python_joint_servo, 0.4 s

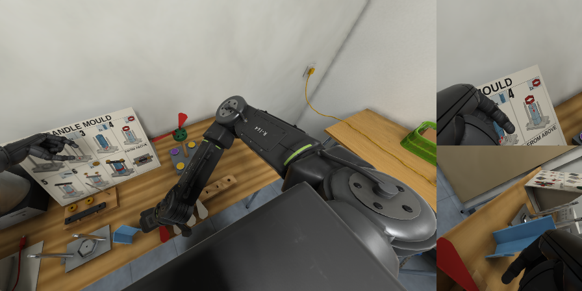R joints 77 7 -122 118 16 -51 45, 303 119 78, 37 2 -93, -4 100 0, 8, tips 13 25 104, 13 54 105, 5 37 62, -8 34 55, -18 32 50. L joints 45 66 -38 104 94 -54 23, 536 243 293, -6 -57 -82, -98 21 -7, 16, tips 13 -19 105, 13 -60 106, 5 -36 62, -9 -33 56, -18 -33 50. Torso joints 793. Base. Head -27 54. Camera 119 -32 654, 53 -28 -81, -46 -89 0
right.servo_j([1.342, 0.122, -2.131, 2.065, 0.271, -0.882, 0.792])
right.gripper.move(0.008)
right.move_thumb(0.013, 0.025, 0.104)
right.move_index(0.013, 0.054, 0.105)
right.move_middle(0.005, 0.037, 0.062)
right.move_ring(-0.008, 0.034, 0.055)
right.move_little(-0.018, 0.032, 0.050)
left.servo_j([0.777, 1.143, -0.658, 1.808, 1.638, -0.934, 0.394])
left.gripper.move(0.016)
left.move_thumb(0.013, -0.019, 0.105)
left.move_index(0.013, -0.060, 0.106)
left.move_middle(0.005, -0.036, 0.062)
left.move_ring(-0.009, -0.033, 0.056)
left.move_little(-0.018, -0.033, 0.050)
torso.move(0.793)
base.move(0.000, 0.000, 0.000)
head.move(-0.480, 0.935)

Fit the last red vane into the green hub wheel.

right.servo_j([1.209, 0.168, -2.085, 1.944, 0.252, -0.812, 0.653])
right.gripper.move(0.003)
right.move_thumb(0.013, 0.029, 0.104)
right.move_index(0.013, 0.049, 0.105)
right.move_middle(0.005, 0.037, 0.061)
left.move_thumb(0.014, -0.019, 0.105)
left.move_index(0.012, -0.059, 0.106)
left.move_little(-0.018, -0.032, 0.050)
